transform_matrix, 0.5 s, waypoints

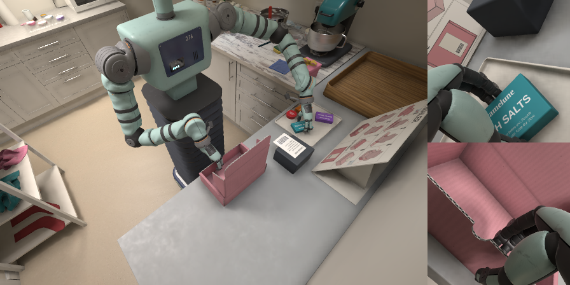R 360 -113 950, 0 0 -100, 100 -1 0, 25, tips 13 20 105, 18 58 105, 3 58 106. L 470 351 920, 0 0 -100, -89 47 0, 51, tips 13 -6 104, 18 -70 105, 3 -70 105. Base. Camera 721 -366 1676, -50 35 -79, 65 76 -7
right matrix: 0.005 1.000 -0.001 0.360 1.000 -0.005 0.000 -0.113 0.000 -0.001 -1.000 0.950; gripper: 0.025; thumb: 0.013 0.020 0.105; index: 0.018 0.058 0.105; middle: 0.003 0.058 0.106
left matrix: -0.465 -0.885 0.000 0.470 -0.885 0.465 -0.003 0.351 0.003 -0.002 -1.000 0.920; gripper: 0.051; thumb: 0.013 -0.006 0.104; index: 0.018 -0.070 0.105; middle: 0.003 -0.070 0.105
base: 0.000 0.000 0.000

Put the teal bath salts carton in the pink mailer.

right matrix: 0.005 1.000 -0.001 0.359 1.000 -0.005 0.000 -0.115 0.000 -0.001 -1.000 0.967; gripper: 0.026; index: 0.018 0.059 0.105; middle: 0.003 0.059 0.106
left matrix: -0.465 -0.885 0.001 0.471 -0.885 0.465 -0.003 0.350 0.002 -0.002 -1.000 0.937; gripper: 0.036; thumb: 0.014 -0.017 0.104; index: 0.017 -0.064 0.105; middle: 0.003 -0.066 0.104
